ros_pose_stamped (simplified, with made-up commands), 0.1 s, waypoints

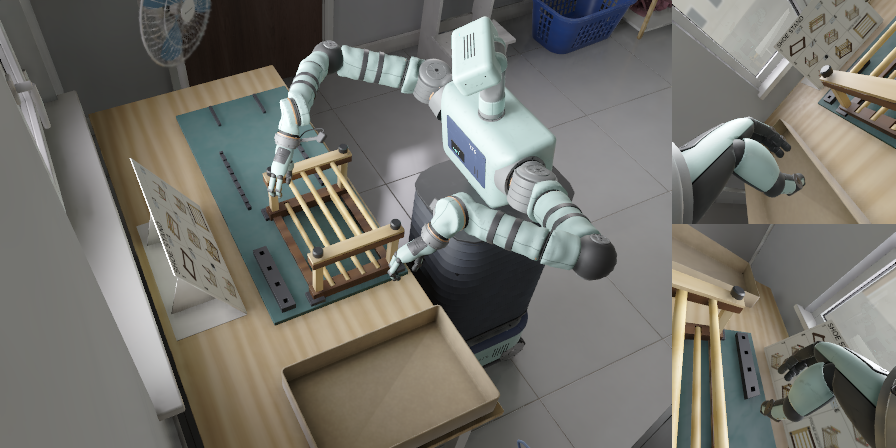R 606 -112 239, 0 0 -100, 79 62 0, 40, tips 13 13 105, 18 65 105, 3 66 105. L 457 270 259, -1 0 -100, -100 4 1, 33, tips 13 -17 104, 18 -63 105, 3 -64 105. Base. Camera 1005 1002 1489, -29 -58 -76, -90 43 1
right_pose: {position: {x: 0.6060, y: -0.1121, z: 0.2387}, orientation: {x: 0.438, y: 0.899, z: 0.001, w: 0.002}}
right_gripper: {position: 0.0396}
right_thumb: {thumb_x: 0.0127, thumb_y: 0.0133, thumb_z: 0.1048}
right_index: {index_x: 0.0178, index_y: 0.0654, index_z: 0.1049}
right_middle: {middle_x: 0.0029, middle_y: 0.0655, middle_z: 0.1052}
left_pose: {position: {x: 0.4565, y: 0.2699, z: 0.2593}, orientation: {x: 0.692, y: -0.722, z: -0.003, w: 0.006}}
left_gripper: {position: 0.0335}
left_thumb: {thumb_x: 0.0127, thumb_y: -0.0172, thumb_z: 0.1040}
left_index: {index_x: 0.0177, index_y: -0.0626, index_z: 0.1050}
left_middle: {middle_x: 0.0035, middle_y: -0.0638, middle_z: 0.1047}
base: {forward: 0.0000, left: 0.0000, turn_left: 0.000}

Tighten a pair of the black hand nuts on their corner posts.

right_pose: {position: {x: 0.5988, y: -0.1925, z: 0.2378}, orientation: {x: 0.212, y: 0.977, z: 0.001, w: -0.002}}
right_gripper: {position: 0.0401}
right_thumb: {thumb_x: 0.0128, thumb_y: 0.0133, thumb_z: 0.1048}
right_middle: {middle_x: 0.0030, middle_y: 0.0656, middle_z: 0.1052}
left_pose: {position: {x: 0.5232, y: 0.1844, z: 0.2538}, orientation: {x: 0.833, y: -0.553, z: 0.002, w: -0.002}}
left_gripper: {position: 0.0369}
left_thumb: {thumb_x: 0.0123, thumb_y: -0.0147, thumb_z: 0.1040}
left_index: {index_x: 0.0177, index_y: -0.0640, index_z: 0.1052}
left_middle: {middle_x: 0.0035, middle_y: -0.0639, middle_z: 0.1049}
base: {forward: 0.0004, left: -0.0004, turn_left: 0.000}
